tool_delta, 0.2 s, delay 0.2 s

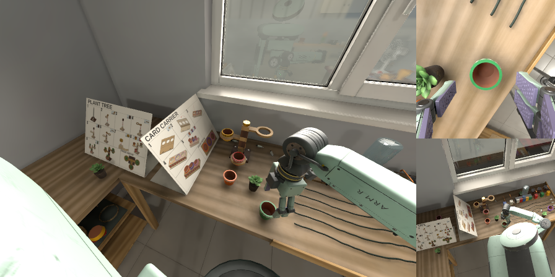R 220 466 242, 0 100 0, 13 0 -99, 80. Base. Camera 573, 0 64 77, 100 0 0

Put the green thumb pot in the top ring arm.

R499501535 B500500500
